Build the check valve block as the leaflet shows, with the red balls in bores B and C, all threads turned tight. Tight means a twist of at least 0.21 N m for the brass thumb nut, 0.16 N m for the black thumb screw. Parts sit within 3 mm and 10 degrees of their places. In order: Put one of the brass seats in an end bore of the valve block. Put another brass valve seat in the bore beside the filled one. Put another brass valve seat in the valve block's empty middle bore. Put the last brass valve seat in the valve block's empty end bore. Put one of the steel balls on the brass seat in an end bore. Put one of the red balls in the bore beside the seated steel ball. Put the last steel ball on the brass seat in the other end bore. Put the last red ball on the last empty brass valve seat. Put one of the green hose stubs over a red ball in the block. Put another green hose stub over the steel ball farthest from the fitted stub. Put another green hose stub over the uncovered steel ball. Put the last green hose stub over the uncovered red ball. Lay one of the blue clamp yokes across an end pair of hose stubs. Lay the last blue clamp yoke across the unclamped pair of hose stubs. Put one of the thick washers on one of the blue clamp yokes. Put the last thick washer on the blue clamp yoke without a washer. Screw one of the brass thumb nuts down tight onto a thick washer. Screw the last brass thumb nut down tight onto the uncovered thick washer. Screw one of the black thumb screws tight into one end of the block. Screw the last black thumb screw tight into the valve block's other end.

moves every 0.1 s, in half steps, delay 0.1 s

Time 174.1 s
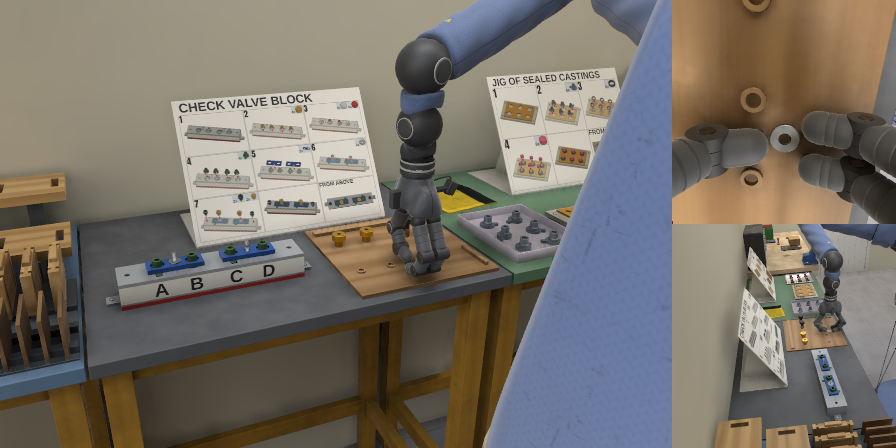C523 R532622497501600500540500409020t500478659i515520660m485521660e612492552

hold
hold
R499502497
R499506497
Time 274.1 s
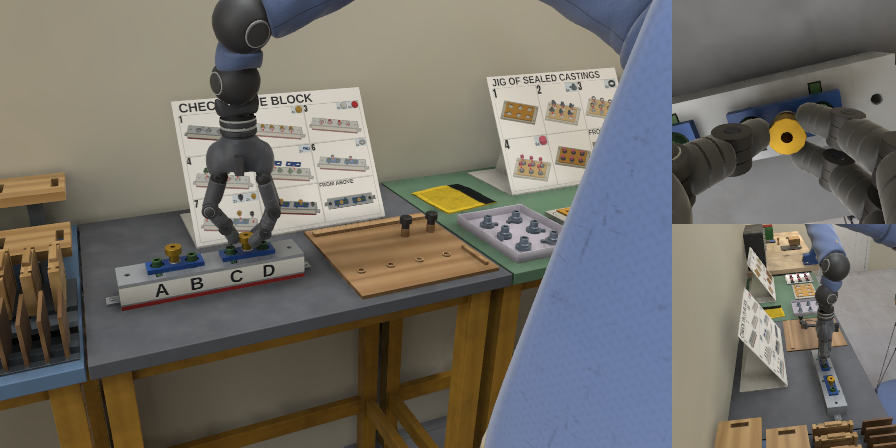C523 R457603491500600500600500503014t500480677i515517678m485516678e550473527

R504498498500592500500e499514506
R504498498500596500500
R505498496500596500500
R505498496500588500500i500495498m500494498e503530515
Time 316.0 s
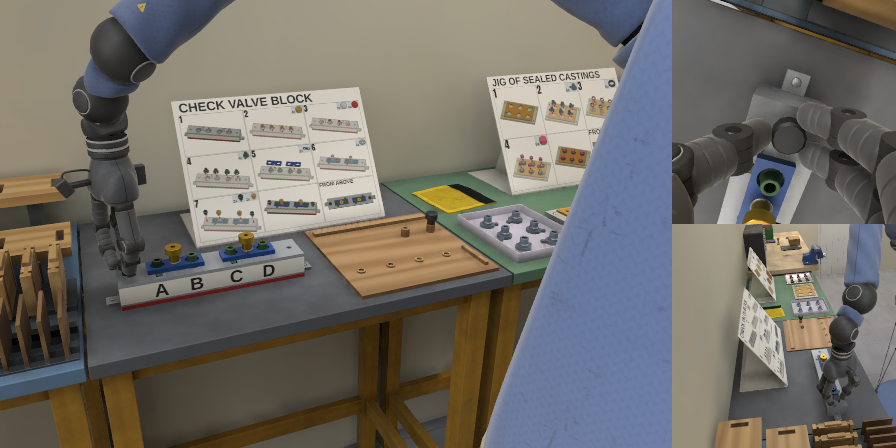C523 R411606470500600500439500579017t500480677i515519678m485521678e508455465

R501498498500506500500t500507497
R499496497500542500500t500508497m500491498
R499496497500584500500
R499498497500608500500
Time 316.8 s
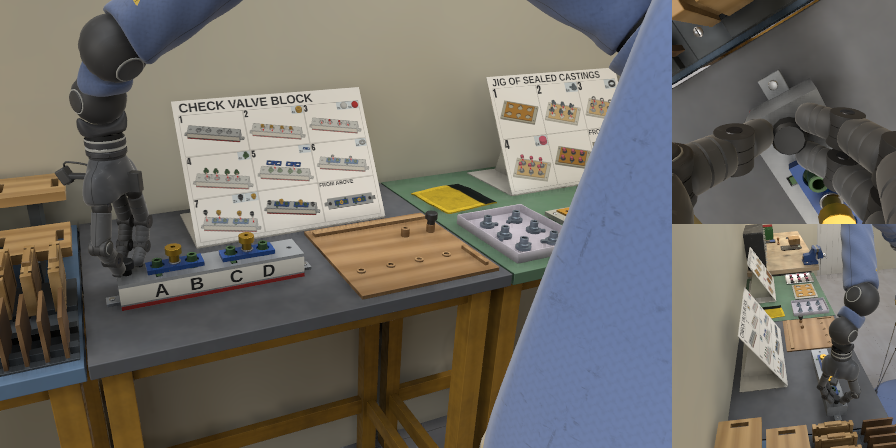C523 R410606470500600500526500597014t500482676i515517677m485520678e510464479

R502498497500614500500
R502498497500614500500
R503498495500612500500
R503498495500612500500
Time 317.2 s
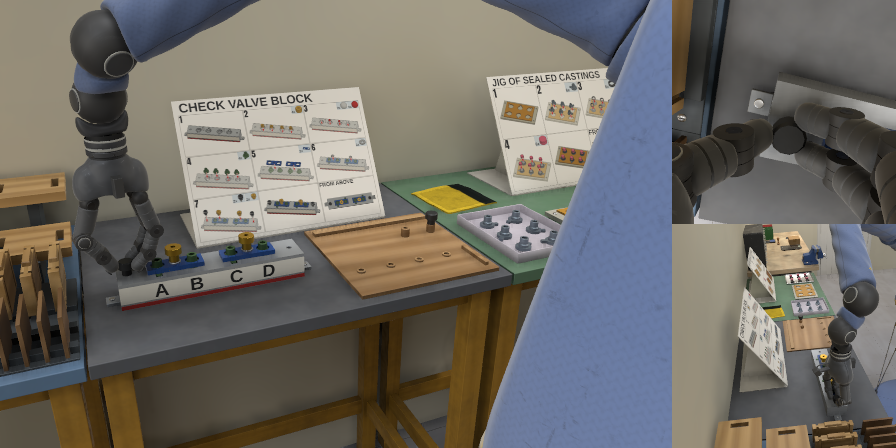C523 R410606471500600500589500547014t500481676i515517677m485519678e511474489

R503498495500610500500e495548525
R503498495498610499500
R502498492500608500500
R502498492500606500500
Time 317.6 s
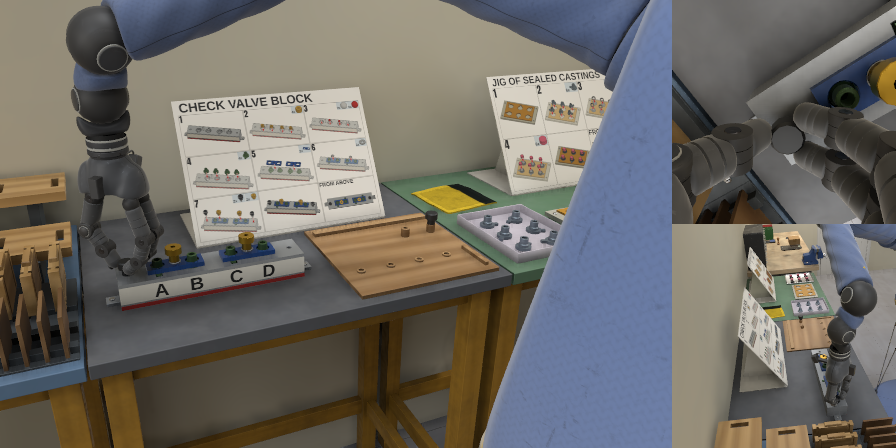C523 R410606472499600500591500459014t500480676i515516677m485518678e512485498

R502498492500604500500e493542512
R501498494498604499500
R501498494498604499500
R502498492500602500500
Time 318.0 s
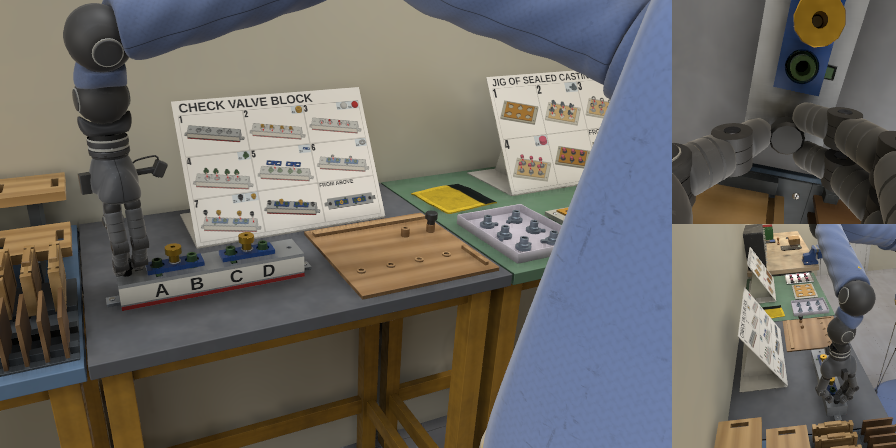C523 R410606472500600500545500411014t500480676i515515677m485518678e512491501

R502498492500604500500
R501498494500602500500i500496498m500492497e494536506
R501498494500602500500
R501498491500604500500
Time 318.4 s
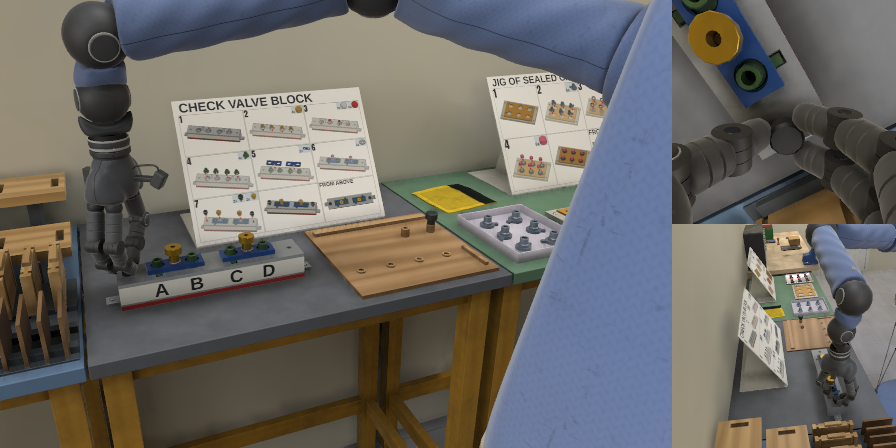C523 R411606472500600500463500407014t500480676i515516677m485518678e512501505

R501498491500602500500
R501498494500600500500e495528501
R501498494500600500500
R500498493500598500500e497520501
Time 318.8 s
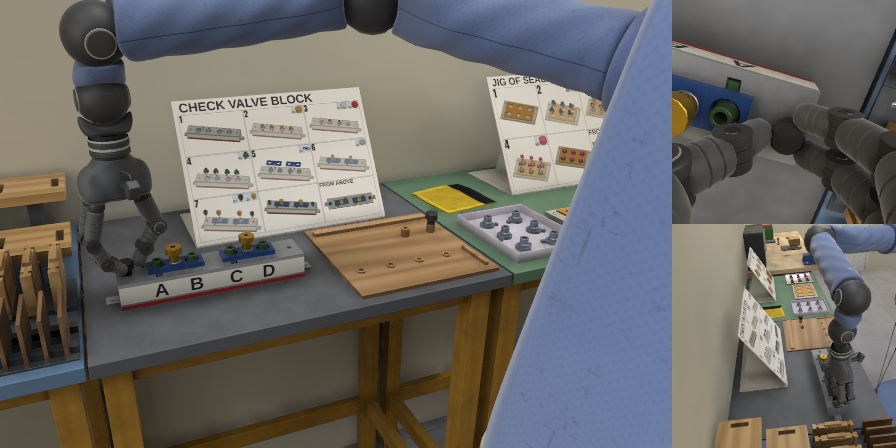C523 R411606471500600500414500449014t500481676i515516677m485518678e512505506

R500498493500598500500t500508497i500496499m500494498e496506495
R500498493500598500500t500502500i500499500m500498500e496502495
R500498493500594500500t500499500i500501500m500501500e494504494
R500498496500562500500t500497500i500502500m500502500
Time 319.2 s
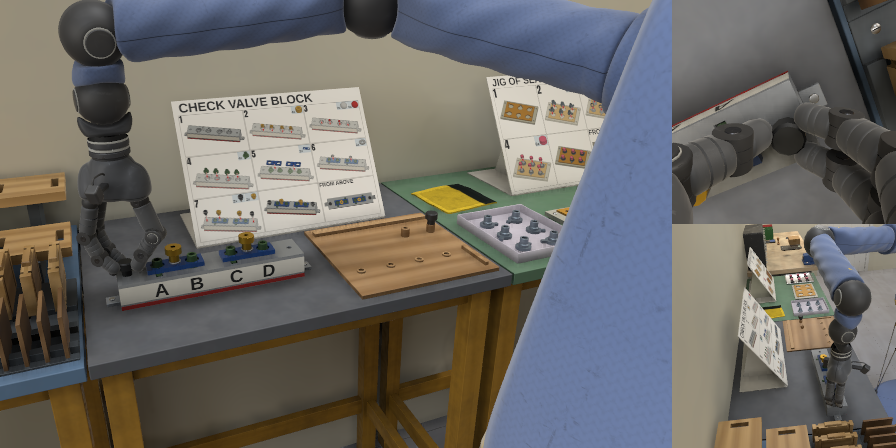C523 R411606471500600500404500527015t500480677i515517678m485520678e511507506

Rt500496500i500504500m500503500
R501498498500504500500
Rt500498500
R501498498500496500500
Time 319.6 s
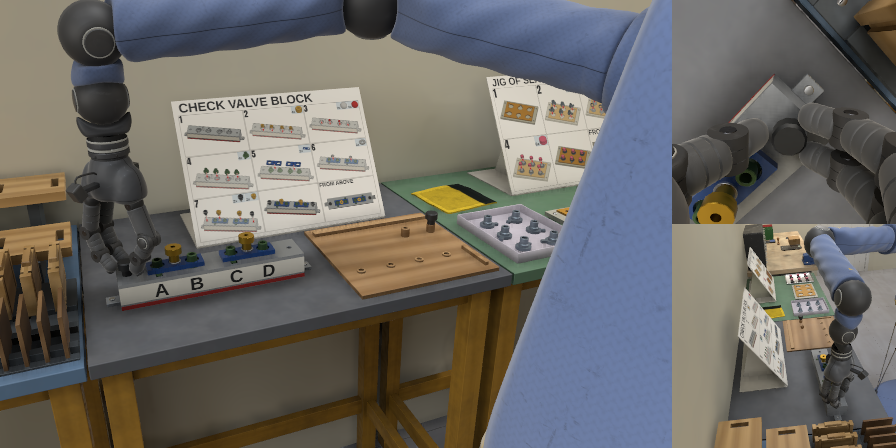C523 R411606470500600500411500545022t500477677i515520678m485523679e511507506

R501498498500462500500i500501500e498478492
R501498498500424500500i500502500
R499494497502404501500t500499500e498466487
R501498498500400500500
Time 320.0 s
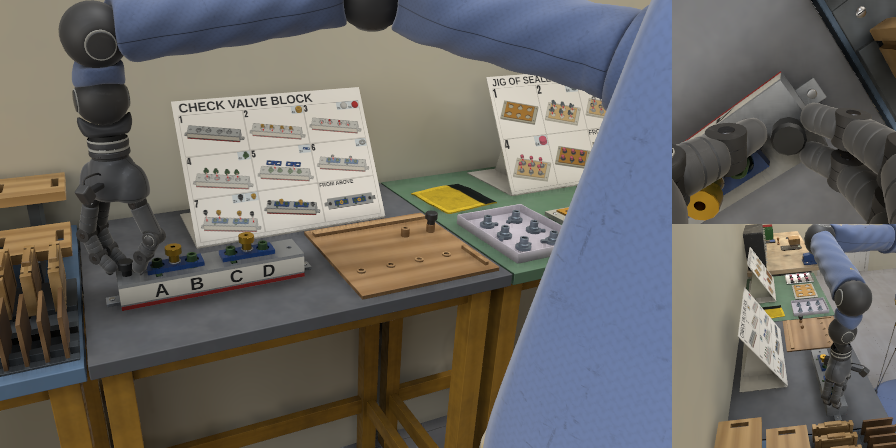C523 R411606471500600500402500519023t500476676i515521678m485523679e512503505

R500496500500402500500
R500498500500402500500e496472486
R498496499500400500500
R498496499500396500500i500501500
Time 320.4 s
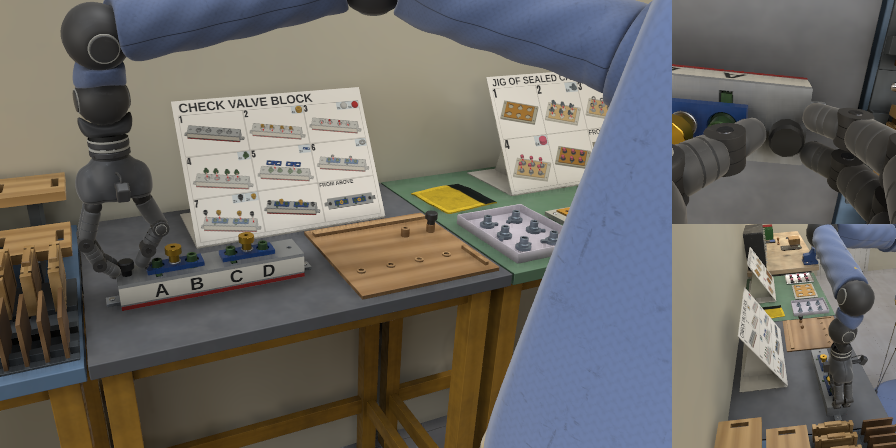C523 R411607471500600500414500449025t500476676i515522678m485523679e512496503

R498498499500396500500e496466479
R498498499500396500500
R499496497500396500500
R499498497500396500500
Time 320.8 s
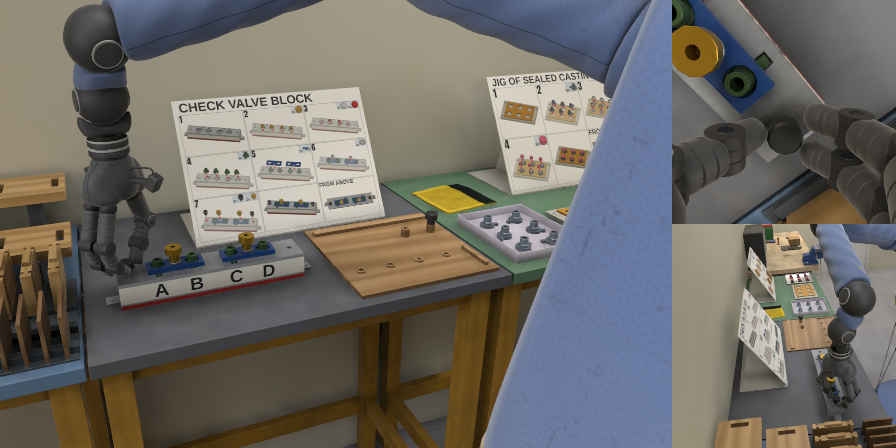C523 R411607471500600500483500401025t500475676i515523678m485523679e511487498

R497496498500396500500e494464471
R498498496500394500500
R499496495502392501500
R500498496502392501500e495462465
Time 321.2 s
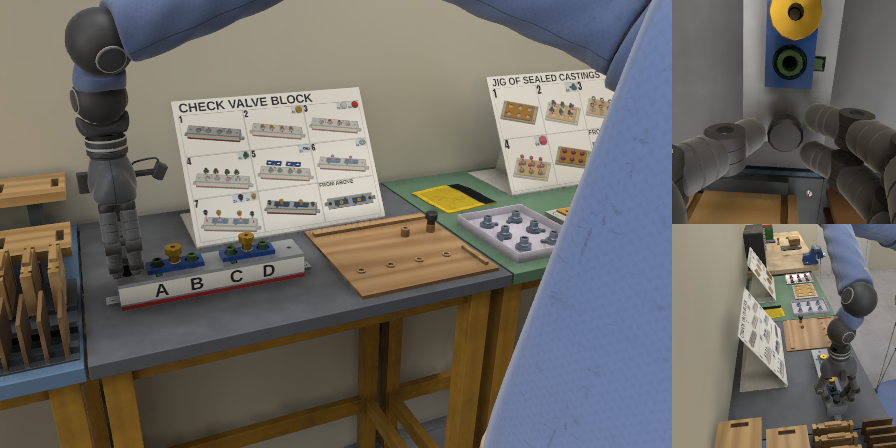C523 R410606471501600500549499413025t500475676i515523678m485523679e511480494

R499496497500390500500
R499496497500390500500
R499496497500390500500e493464459
R501498494500390500500
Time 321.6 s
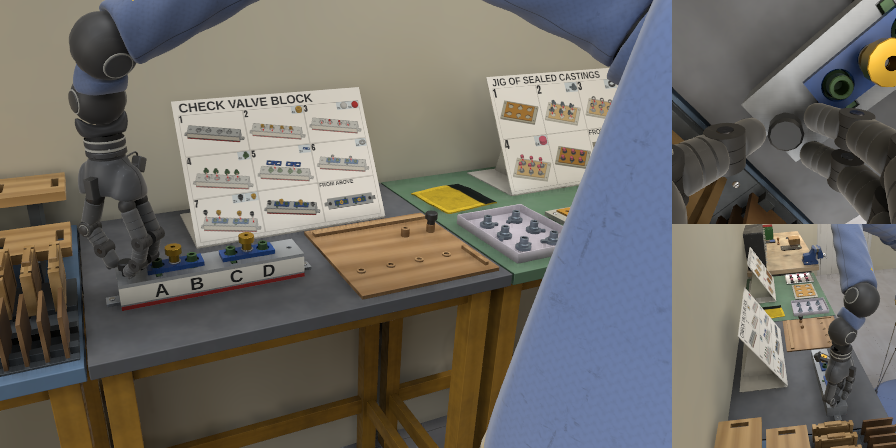C523 R410606471500600500597500475025t500475676i515523678m485523679e510471486

R501496494500390500500
R500498496500390500500
R501496498500390500500e491470451
R502498497500390500500
